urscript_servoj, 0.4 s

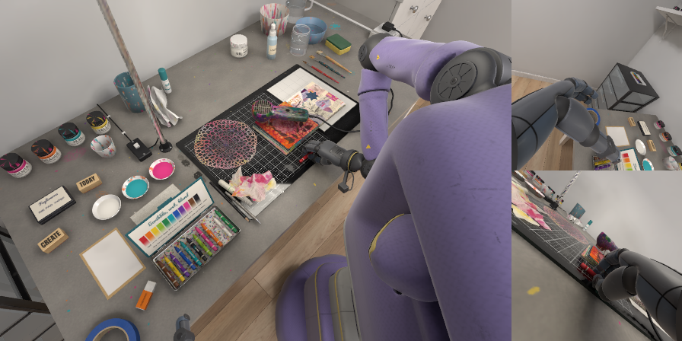R joints 24 69 -106 128 -34 -109 144, 214 -416 6, 30 -31 -90, 64 -64 44, 3, tips 21 53 95, 26 72 107, 7 72 107. L joints 32 -6 -21 131 -11 -101 97, 514 95 328, 59 -67 -45, -62 -73 28, 83, tips 17 11 104, 26 -92 107, 7 -92 107. Torso joints 343. Camera 405 68 713, -1 -53 -85, -100 -1 2
servoj([0.4262, 1.2070, -1.8487, 2.2265, -0.5946, -1.8949, 2.5070]) # right
rq_move(246) # right
set_thumb([0.021, 0.053, 0.095]) # right
set_index([0.026, 0.072, 0.107]) # right
set_middle([0.007, 0.072, 0.107]) # right
servoj([0.5522, -0.1035, -0.3703, 2.2929, -0.1879, -1.7620, 1.6862]) # left
rq_move(0) # left
set_thumb([0.017, 0.011, 0.104]) # left
set_index([0.026, -0.092, 0.107]) # left
set_middle([0.007, -0.092, 0.107]) # left
set_torso([0.343])

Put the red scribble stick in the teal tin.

servoj([0.4311, 1.2867, -1.8787, 2.3129, -0.7381, -1.8736, 2.4472]) # right
rq_move(255) # right
set_thumb([0.020, 0.053, 0.095]) # right
set_index([0.026, 0.068, 0.107]) # right
set_middle([0.007, 0.068, 0.107]) # right
